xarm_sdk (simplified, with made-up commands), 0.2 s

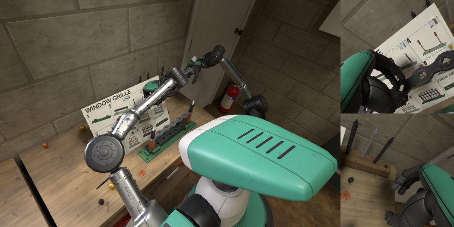R 522 -386 272, 0 3 -100, 94 -33 -1, 39, tips 15 20 124, 24 74 125, 6 74 125, -10 40 66, -21 39 59. L 505 -114 275, 0 -1 -100, -100 -1 0, 21, tips 15 -29 124, 25 -65 125, 6 -65 125, -9 -41 59, -19 -36 59. Base. Camera 98 321 815, 41 -57 -71, -71 -69 15
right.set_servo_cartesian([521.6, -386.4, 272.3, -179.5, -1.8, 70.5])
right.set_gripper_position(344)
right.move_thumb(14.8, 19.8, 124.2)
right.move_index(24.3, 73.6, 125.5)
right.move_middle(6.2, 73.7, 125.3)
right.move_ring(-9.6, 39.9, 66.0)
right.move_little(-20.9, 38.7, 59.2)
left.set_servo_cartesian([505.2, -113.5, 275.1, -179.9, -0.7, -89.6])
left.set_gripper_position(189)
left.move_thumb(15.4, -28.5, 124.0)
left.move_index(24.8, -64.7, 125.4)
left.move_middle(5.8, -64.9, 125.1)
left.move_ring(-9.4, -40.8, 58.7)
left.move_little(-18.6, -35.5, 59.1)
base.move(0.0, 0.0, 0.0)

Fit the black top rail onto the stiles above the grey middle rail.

right.set_servo_cartesian([521.2, -386.4, 273.5, -179.7, -1.8, 70.4])
right.set_gripper_position(348)
right.move_thumb(14.6, 19.9, 124.3)
right.move_index(24.3, 73.7, 125.5)
right.move_middle(6.3, 73.4, 125.3)
right.move_ring(-9.7, 40.0, 66.2)
right.move_little(-20.7, 38.6, 58.8)
left.set_servo_cartesian([473.3, -153.7, 260.7, -179.7, -0.8, -90.3])
left.set_gripper_position(56)
left.move_thumb(19.3, -61.3, 109.9)
left.move_index(20.9, -46.9, 118.7)
left.move_middle(5.3, -48.1, 117.5)
left.move_ring(-9.6, -40.9, 58.2)
left.move_little(-17.6, -35.7, 59.4)
base.move(0.1, 0.0, 0.0)
